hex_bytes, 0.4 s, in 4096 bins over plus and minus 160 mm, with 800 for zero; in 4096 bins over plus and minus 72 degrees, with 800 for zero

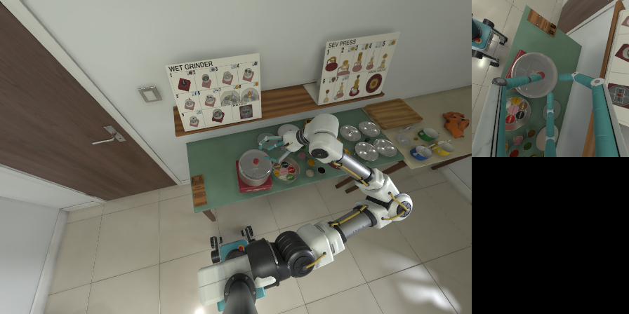R 139 646 397, -50 84 22, -4 -28 96, 44, tips 0 -28 199, 24 14 199, -25 14 199. Base. Camera 1015, 0 87 49, 100 0 0

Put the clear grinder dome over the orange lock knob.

done
